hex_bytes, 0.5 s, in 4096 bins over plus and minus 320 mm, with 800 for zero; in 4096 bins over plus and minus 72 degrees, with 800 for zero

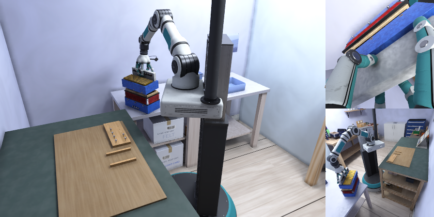R -155 587 1782, -8 99 -12, -65 -15 -75, 21, tips 0 -20 145, 89 -29 145, 11 15 145, -10 14 146, -97 -32 142. Base. Camera 1510, 0 44 90, 100 1 0

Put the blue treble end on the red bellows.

8207D682C7F4805800F6A800800800800800800809805800800800800800800800800800800
